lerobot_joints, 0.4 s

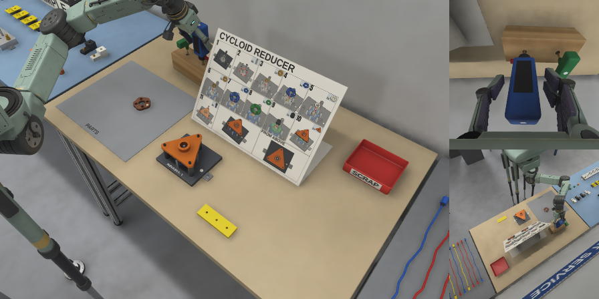R joints -37 103 68 92 -81 -94 -52, 834 -101 166, 47 -3 -88, 6 100 -1, 72. Torso joints 586. Base. Camera 127 -839 831, 47 43 -77, 66 -76 -2
{"j1.pos": -36.5, "j2.pos": 102.9, "j3.pos": 67.8, "j4.pos": 91.9, "j5.pos": -81.4, "j6.pos": -94.2, "j7.pos": -52.3, "grip.pos": 60, "t1.pos": 586.0, "forward.pos": 0.0, "left.pos": 0.0, "turn_left.pos": 0.0}

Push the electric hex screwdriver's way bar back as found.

{"j1.pos": -46.7, "j2.pos": 103.8, "j3.pos": 63.7, "j4.pos": 115.9, "j5.pos": -72.8, "j6.pos": -91.2, "j7.pos": -67.4, "grip.pos": 57, "t1.pos": 585.7, "forward.pos": -0.1, "left.pos": 0.1, "turn_left.pos": 0.0}
